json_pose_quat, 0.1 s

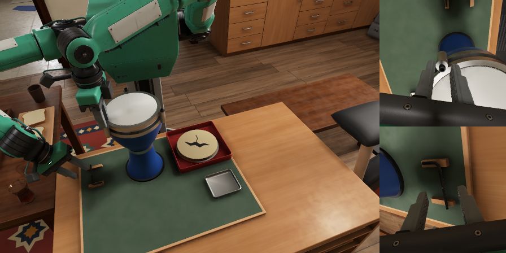R 498 -258 70, -4 51 -86, 8 -86 -51, 43. L 539 -118 299, 0 0 -100, -99 16 0, 22. Base. Camera 1113 7 753, -72 14 -68, 23 97 -4
{"right": {"position": [0.498, -0.258, 0.070], "rotation": [0.263, -0.964, -0.046, 0.011], "gripper": 0.043}, "left": {"position": [0.539, -0.118, 0.299], "rotation": [0.003, 0.647, -0.763, 0.000], "gripper": 0.022}, "base": [0.000, 0.000, 0.000]}

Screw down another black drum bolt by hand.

{"left": {"position": [0.540, -0.118, 0.298], "rotation": [-0.001, 0.647, -0.763, -0.002], "gripper": 0.000}}
